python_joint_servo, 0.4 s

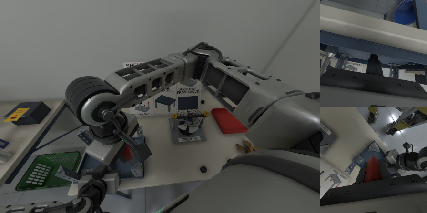R joints 87 14 -85 124 -91 95 -111, 265 1 179, 0 0 -100, -66 75 0, 29. L joints 63 39 -123 134 -10 -77 100, 318 82 18, 67 -27 -70, 37 93 0, 0. Torso joints 484. Base. Head -26 46. Camera 112 -35 499, 63 -30 -72, -44 -90 0
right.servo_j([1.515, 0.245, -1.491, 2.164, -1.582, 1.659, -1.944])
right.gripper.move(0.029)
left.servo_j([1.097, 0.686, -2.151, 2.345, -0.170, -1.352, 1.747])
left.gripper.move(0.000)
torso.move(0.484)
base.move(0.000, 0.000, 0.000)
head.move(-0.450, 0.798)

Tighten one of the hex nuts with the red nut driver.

right.servo_j([1.509, 0.252, -1.485, 2.164, -1.583, 1.661, -1.100])
right.gripper.move(0.019)
left.servo_j([1.095, 0.684, -2.151, 2.335, -0.161, -1.345, 1.747])
head.move(-0.452, 0.796)
